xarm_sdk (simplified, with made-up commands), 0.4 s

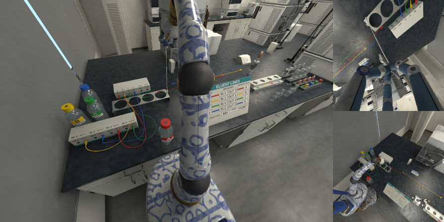R 655 -120 499, 61 0 -80, 74 36 57, 0, tips 0 -2 139, 10 3 144, -10 3 143. Base. Camera 13 124 717, 62 -23 -75, -35 -94 0
arm.set_servo_cartesian([654.6, -119.9, 499.4, 144.6, 12.4, 106.9])
arm.set_gripper_position(0)
arm.move_thumb(0.0, -2.1, 138.5)
arm.move_index(10.2, 2.6, 143.5)
arm.move_middle(-10.3, 2.6, 143.4)
base.move(0.0, 0.0, 0.0)

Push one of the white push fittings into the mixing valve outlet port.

arm.set_servo_cartesian([654.5, -119.9, 499.5, 144.5, 12.4, 106.9])
arm.set_gripper_position(140)
arm.move_thumb(0.0, 11.7, 128.6)
arm.move_index(-20.8, -11.8, 116.0)
arm.move_middle(20.5, -11.8, 116.0)
base.move(0.0, 0.2, 0.0)
